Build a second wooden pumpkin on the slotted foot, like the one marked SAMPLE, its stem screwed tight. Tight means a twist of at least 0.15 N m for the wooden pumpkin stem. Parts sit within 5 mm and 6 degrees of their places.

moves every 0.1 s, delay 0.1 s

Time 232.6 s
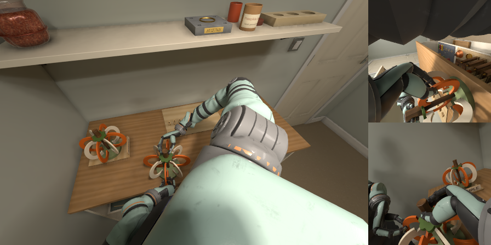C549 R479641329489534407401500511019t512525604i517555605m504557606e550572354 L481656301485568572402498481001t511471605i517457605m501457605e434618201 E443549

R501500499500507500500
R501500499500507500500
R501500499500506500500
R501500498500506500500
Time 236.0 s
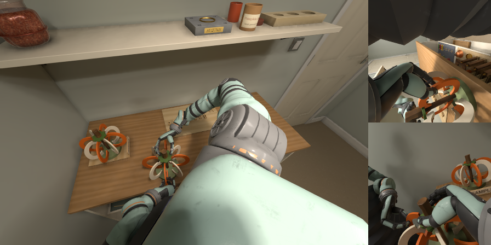C549 R478641328509534406400500490038t513514605i518565606m503564605e542574356 L481656301484568572402498481001t511470605i517456605m501457605e434618201 E443549

Rt500504500i500494500m500495500
Rt499504500i500494500m500495500
Rt499504500i500494500m500495500
Rt500504500i500494500m500500499
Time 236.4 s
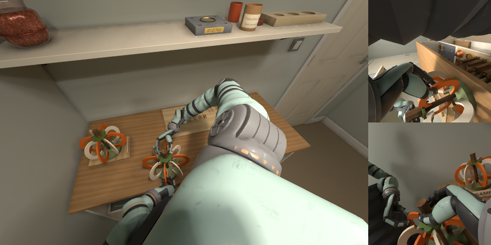C549 R478641328514534407401500485027t513519605i518558606m503559605e540574356 L482656301485568572402498481001t511470605i517457605m501457605e435618201 E443549

Rt500502500i500499500m500501500
Rt501511497i500492497m500496498
Rt502523492i499484494m500491498
R500500499t503531487i499478491m500488496
R500501499
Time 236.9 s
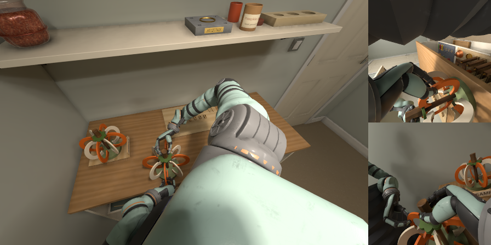C549 R478641328514534407401500485020t513523604i518554605m503557605e540574356 L481656301484568572402498481001t511470605i517456605m501457605e434618201 E443549

Rt503530487m501489496
hold
R501499499500501500500
R501499499500502500500
R501499499500503500500
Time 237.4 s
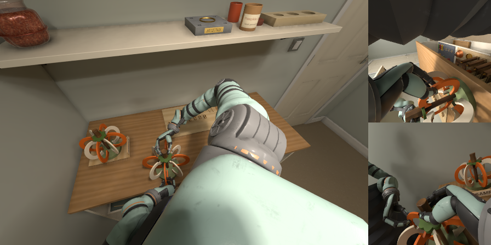C549 R478641328513534407401500486019t514524604i520554605m504556605e540575356 L481656301484568572402498481001t511470605i517456605m501457605e434618201 E443549

R501499499500503500500
R501499499500503500500
R501499499500504500500
R501499499500504501500
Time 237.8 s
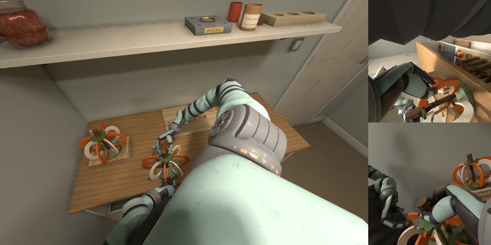C549 R478641328510534406401500490019t514524604i520554605m504557605e541574356 L481656301484568572402498481001t511470605i517456605m501457605e434618201 E443549

R501499499500504501500
R500499499500504500500
R500499499500504500500
R501499499500504500500
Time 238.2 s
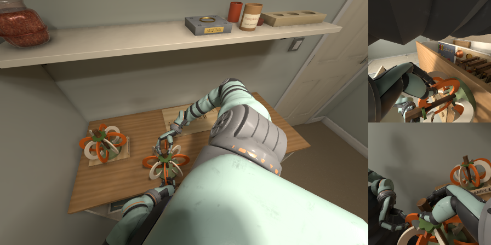C549 R478641329504534406400500495019t514524604i520554606m504557605e544574355 L481656301484568572402498481001t511470605i517456605m501457605e434618201 E443549

R501499498500504500500i497478490m499487495
R500499498500504500500
R500499499500504500500
R500499499500504500500
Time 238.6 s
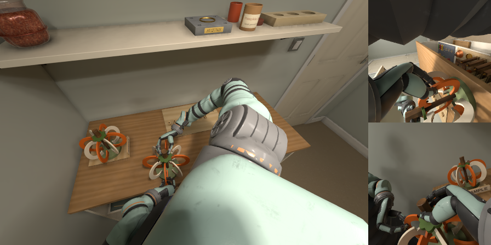C549 R478641328500534406400500500019t514524604i522554606m504557605e546573355 L481656301484568572402498481001t511470605i517457605m501457605e434618201 E443549

R500499498500504501500
R501498498500504501500
R501498498500504501500
R500499498500504501500
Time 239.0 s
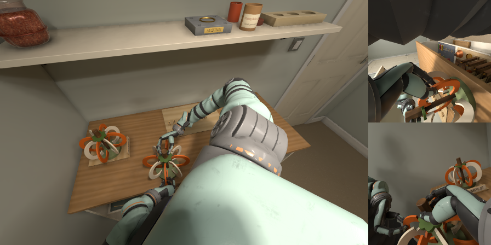C549 R478641328495534406400501506019t514524604i523554606m503557605e548573355 L481656301484568572402498481001t511471605i517457605m501457605e434618201 E443549

R500499498500504500500i494477490m501487495
R500499498500504500500
R500499499500505501500
R501500499500505501500t504530487i502479491m501488495
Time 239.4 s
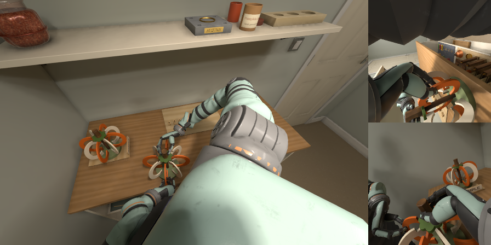C549 R478641328490534407401500510019t513523604i515554605m503556605e549572354 L481656301484568572402498481001t511471605i517457605m501457605e434618201 E443549

R501501498500504500500
R500501498500504500500
R500500498500504500500
R501499498500504500500i496478490m499489495
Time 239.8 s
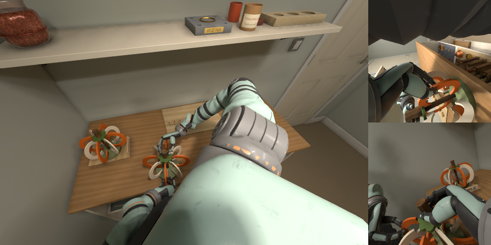C549 R478641329485534407401500516019t514523604i521553606m505556605e552572353 L481656301485568572402498481001t511471605i517457605m501457605e434618201 E443549

R501499497500504500500
R500499497500504500500
R501500498500504500500i500479491
R501501499500504500500
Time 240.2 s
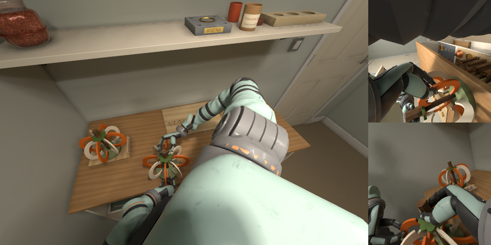C549 R478641329480534408402500521019t512523604i515554605m503556605e553572353 L481656301484568572402498481001t511471605i517457605m501457605e434618201 E443549

R500501499501503500500
R500501498
hold
hold
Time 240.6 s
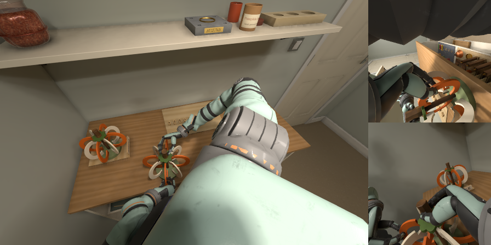C549 R478641329477534409403499524019t512523604i513554605m503556605e554572353 L481656301484568572402498481001t511471605i517457605m501457605e434618201 E443549

Rt502516496i503489497m500494498
R500500498t499500500i499500500m500499500
Rt500499500i499501500m500501500
Rt500499500i498502500m500502500
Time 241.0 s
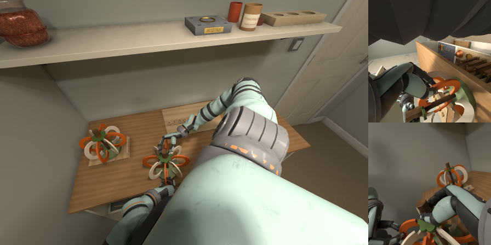C549 R478641329477534409403500524021t512522604i514555606m503556605e555571353 L481656301484568572402498481001t511471605i517457605m501457605e434618201 E443549

R500501497500496499500t500499500i499502500m500502500
R499501498500491499500t500498500i499502500m500503500
R498500499500487500500t500492500i501508500m500507500
R498499499500485500500t500491500i502507500
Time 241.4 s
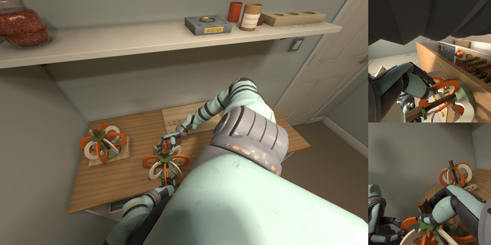C549 R478641328486534407401500515027t512520604i512558606m503560606e552572353 L481656301484568572402498481001t511471605i517457605m501457605e434618201 E443549

R498499499500488500500t500494500i504506500
R498499499500492500500t500498500
Ri503501500
hold
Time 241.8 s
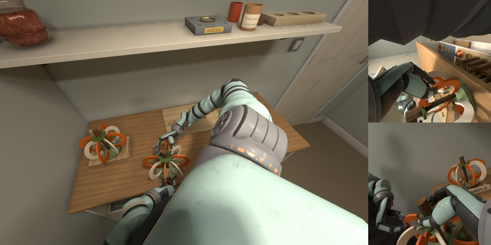C549 R478642328500534406400500500040t512513604i516565606m503565606e546574355 L481656301485568572402498481001t511471605i517457605m501457605e434618201 E443549

R501498499
hold
hold
hold
R499499499500495500500t501505500i500494500m501494500
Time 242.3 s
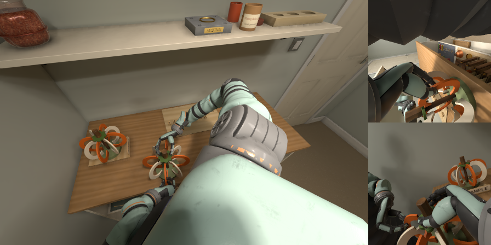C549 R478642328500534406400500500039t512513604i517565606m503565606e545574355 L481656301484568572402498481001t511471605i517457605m501457605e434618201 E443549

R499499499500492500500
R499499498500494500500t500505500i500494500
Rt500504500i500493500m500494500
Rt500504500i500494500m500494500
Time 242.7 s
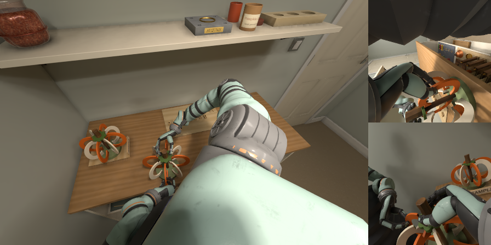C549 R478642328508534406400500492030t513517604i517559606m504560606e542575355 L481656301484568572402498481001t511471605i517457605m501457605e434618201 E443549

Rt500504500i500493500m500494500
Rt500504500i500498499m500500499
Rt500505499i500494499m500497499
Rt501517495i500487495m500493497
Rt503527490i499480492m500489496
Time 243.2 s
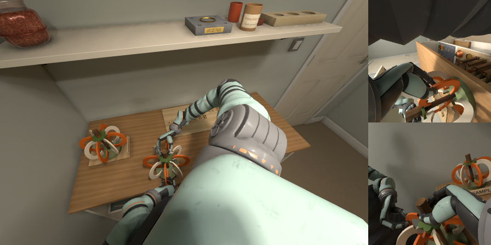C549 R478642328508534406400500491022t513521604i518554606m504556605e542575355 L481656301485568572402498481001t511471605i517457605m501457605e434618201 E443549

R500499499t502522493i499484494m500491497
R500500499
R501500499500502500500
R501500499500504500500t502524491i500483494m500491497
R501500499501505500500t502527489i499481492m500490496
R502500499501507500500t503530487i499479491m501489495
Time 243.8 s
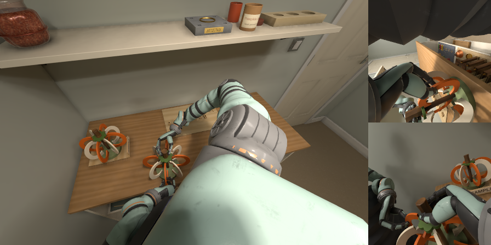C549 R478642328506534406400500494020t513522604i518553605m503555605e543575355 L481656301485568572402498481001t511471605i517457605m501457605e434618201 E443549

R502500499500508500500
R501500499500507500500t503529488
R501499499500507500500
R501498499500508500500
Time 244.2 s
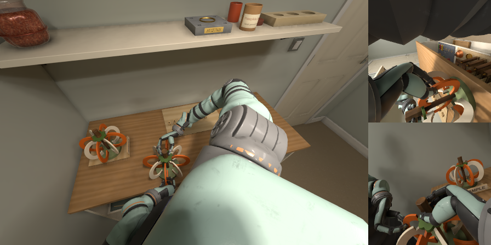C549 R478642328496534406400500504019t514522604i522553606m504555605e547574355 L481656301485568572402498481001t511471605i517457605m501457605e434618201 E443549

R501499499500507500500
R501499498500505501500
R500499498500503501500
R500499498500502500500
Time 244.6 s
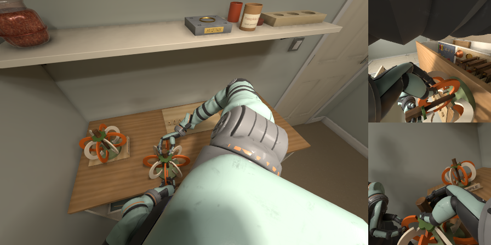C549 R478642328488534407401501513019t514523604i522553606m504556606e550573354 L481656301485568572402498481001t511471605i517457605m501457605e434618201 E443549

R500498498500502500500
R500498499500502501500
R500499499500502501500t503529488i495478490
R500499498500502501500
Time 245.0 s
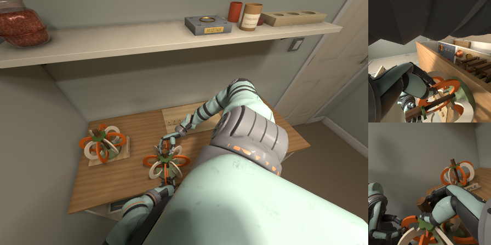C549 R478642328487534407401501515019t513523604i522553606m504556606e551573353 L481656301485568572402498481001t511471605i517457605m501457605e434618201 E443549

hold
R500500499501502500500t505529488i502478491
R500500499500503500500
R500500499500503500500
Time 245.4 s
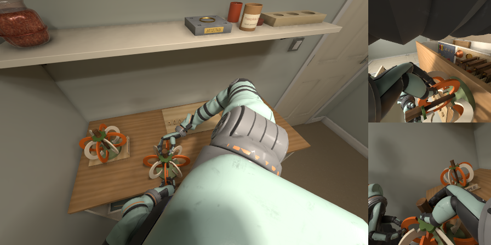C549 R478642328485534407401500516020t512522604i513554605m504555605e552573353 L481656301485568572402498481001t511471605i517457605m501457605e434618201 E443549

hold
R500500498500502500500
hold
R500500499501502500500
